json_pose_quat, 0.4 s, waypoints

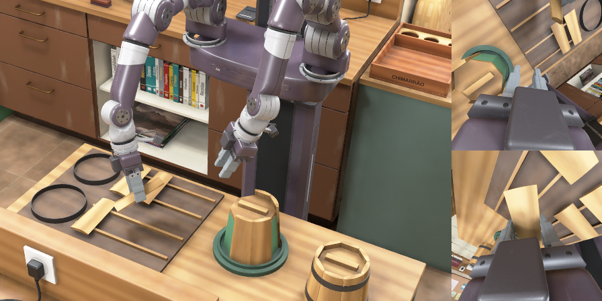R 558 -112 916, 10 30 -95, -64 -71 -29, 53. L 458 89 1009, 11 -39 -91, -68 -70 22, 28. Base. Camera 1797 761 2149, -72 -36 -59, -47 88 3
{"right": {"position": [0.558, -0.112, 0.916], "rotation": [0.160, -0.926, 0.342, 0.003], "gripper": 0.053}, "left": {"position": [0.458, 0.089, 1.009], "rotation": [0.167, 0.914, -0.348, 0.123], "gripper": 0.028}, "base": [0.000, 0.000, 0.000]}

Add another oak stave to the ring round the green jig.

{"right": {"position": [0.532, -0.092, 0.929], "rotation": [0.243, -0.824, 0.506, 0.076], "gripper": 0.043}, "left": {"position": [0.475, 0.034, 1.014], "rotation": [0.284, 0.936, -0.132, 0.158]}}
